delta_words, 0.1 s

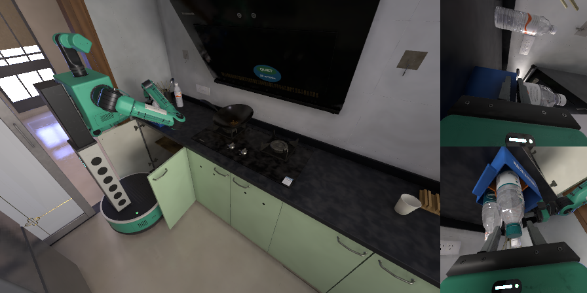R -577 646 1459, -14 79 60, -98 0 -22, 58. L -640 789 1616, 97 0 23, 0 -100 0, 14. Base. Camera 1687, -2 63 78, 100 3 0

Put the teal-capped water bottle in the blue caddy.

R right 0 tipaway 0 close 1 L down 3 tipaway 0 close 14 B500500500
